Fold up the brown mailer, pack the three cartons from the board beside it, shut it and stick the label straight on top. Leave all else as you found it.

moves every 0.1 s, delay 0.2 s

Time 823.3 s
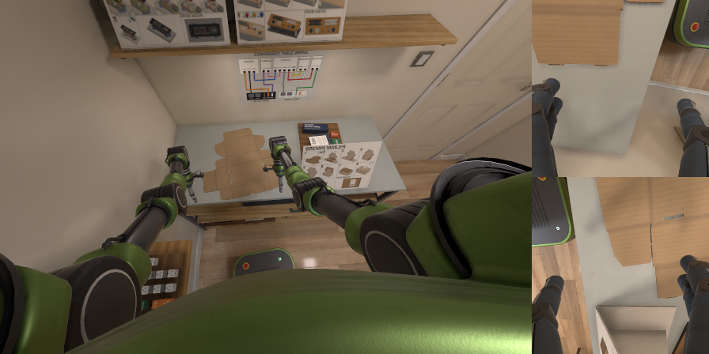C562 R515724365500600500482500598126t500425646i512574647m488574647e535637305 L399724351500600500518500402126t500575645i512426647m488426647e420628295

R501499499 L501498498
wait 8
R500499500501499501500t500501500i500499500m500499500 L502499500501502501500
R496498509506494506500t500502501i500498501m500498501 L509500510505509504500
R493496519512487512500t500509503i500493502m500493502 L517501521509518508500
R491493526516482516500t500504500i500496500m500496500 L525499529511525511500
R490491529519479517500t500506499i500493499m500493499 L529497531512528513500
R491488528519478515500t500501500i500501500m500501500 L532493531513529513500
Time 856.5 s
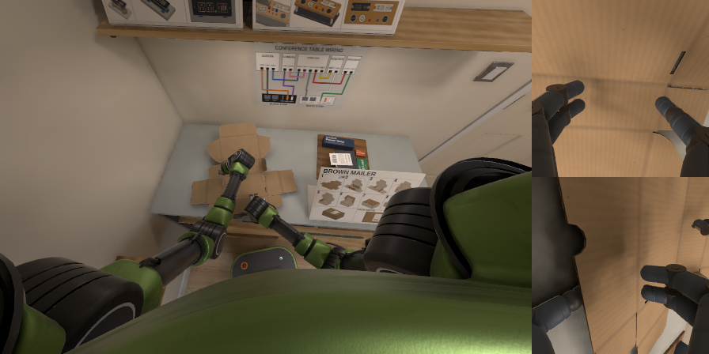C562 R484716325486575565485433573040t500471629i512528631m488528631e556653249 L453710366494596527401498486080t500549646i512452647m488452647e451645271

L505513480484500499500
L504515486490500499500
R500498500 L502516491
R502488504 L501518493
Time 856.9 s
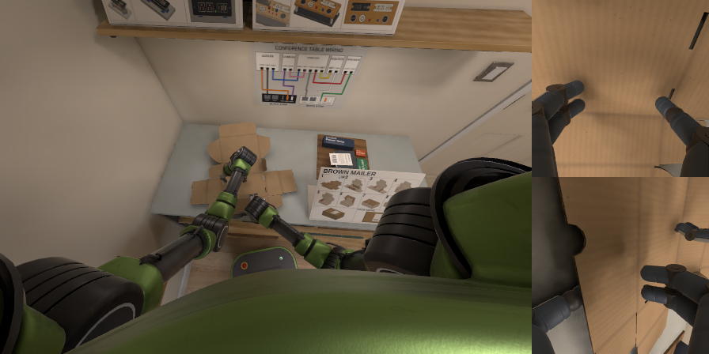C562 R484716325486575565485433573040t500471629i512528631m488528631e556653249 L456714357495600502401495486080t500549646i512452647m488452647e453642277

R504477511 L500520493
R506469519500499500500 L499519493
R507468525500497500500t500504499 Li500497501
R506473532500495500500t500506498 Li500497502
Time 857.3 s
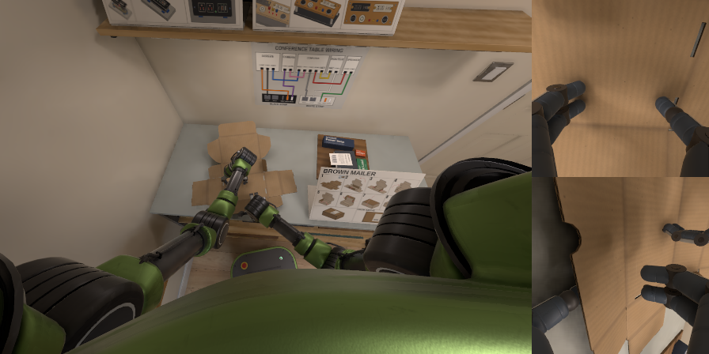C562 R484713327486574565485433573045t500467631i512528631m488528631e556653250 L456716357497600500401497486079t500549646i512454646m488453646e453642278

R504479538500493500500t500507498
R500487542500491500500t500508498 Li500496503m500498502
R497495543501490499500t500508498
R495504542501489499500t500507498 Li500495503
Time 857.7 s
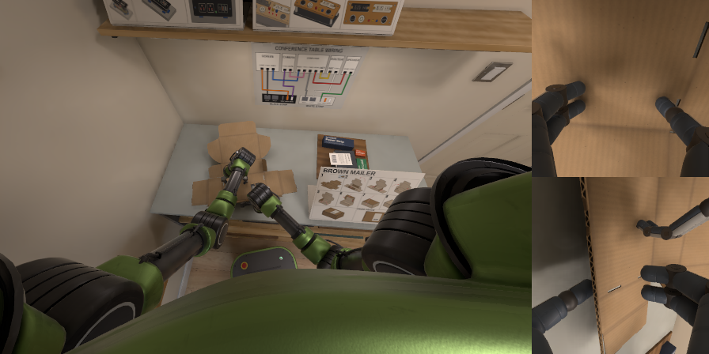C562 R486704338482575564481433572044t500467630i512528631m488528631e551653254 L456716358499600501401499486079t500549646i512454645m488453645e452642279

R494510539501490499500t500507498
R495510528500493500500 Li500494503m500497502
R497505513500497500500 L499515493t500496500i500500502m500502501
R502496489500504500500t500501500 L499505493t500495500i500504501m500504501
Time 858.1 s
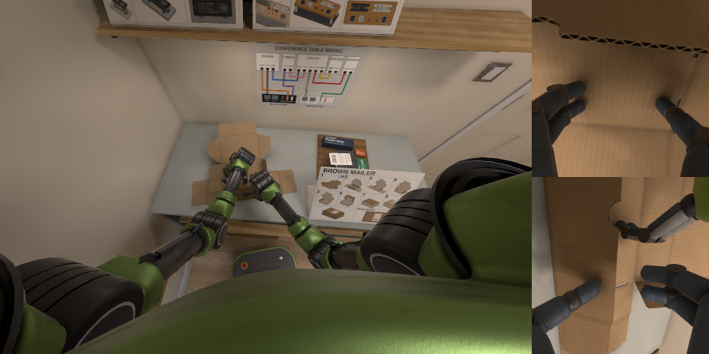C562 R484705350475574562472433569038t500473628i512528631m488528631e545653261 L456716358500600501401500486079t500549646i512454646m488453646e452642279

R506490468501509500500t500500501 L496494493499502504500t500486499i500512500m500512500
R507490451501509500500t500499502 L484487491503506497500t500477497i500520498m500520498
R506490445501505499500t500497502 L470483491508511489500t500478496i500521497m500521497
R506484454500492497500t500497502 L461481491512514482500t500483496i500515497m500517497
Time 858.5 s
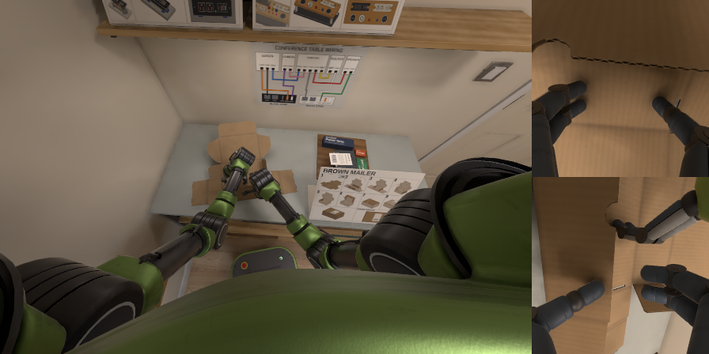C562 R485704347477575562474434570035t500476627i512528631m488528631e547653257 L456716356499600500401499486071t500543646i512456647m488455647e452643277

R507477470500479496500t500497501 L456484491514515479500t500505502i500497501m500498501
R510474488499470494500t500498500 L455486492514516477500t500510504i500493503
R513477501500467493500 L456487493514516477500t500506503i500496502m500497502
R516484513501467491500 L456488494515516476500i500501501m500501501
